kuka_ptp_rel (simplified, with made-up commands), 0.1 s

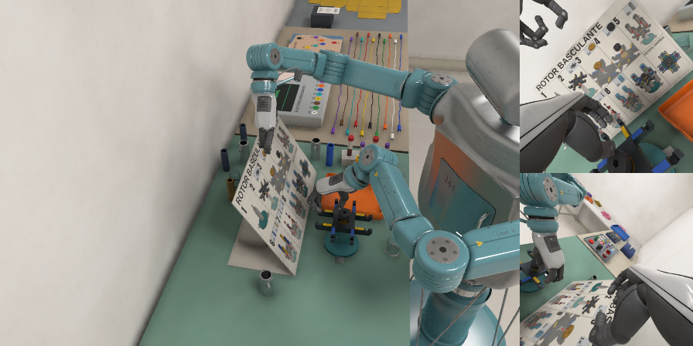R joints 101 52 -64 80 107 -87 -31, 548 -273 300, -1 0 -100, 45 89 -1, 24, tips 16 19 106, 17 74 108, 6 44 74. L joints 92 -3 -87 99 48 -82 72, 429 -151 136, 0 0 -100, -86 52 0, 29, tips 7 -29 122, 24 -73 126, 6 -73 126. Torso joints 270. Base. Camera 825 559 1020, -21 -70 -68, -94 33 -6

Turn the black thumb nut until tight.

R: PTP_REL {A1 0.01, A2 -0.19, A3 -0.05, A4 -0.25, A5 -0.06, A6 -0.01, A7 -0.07}
L: PTP_REL {A1 0.02, A2 2.01, A3 -0.14, A4 2.67, A5 0.05, A6 -0.31, A7 0.62}
L: GRIP(34.2)
L: SET_thumb({thumb_x 3.6, thumb_y 0.6, thumb_z 0.1})
SET_base({forward -0.2, left -0.4, turn_left -0.05})
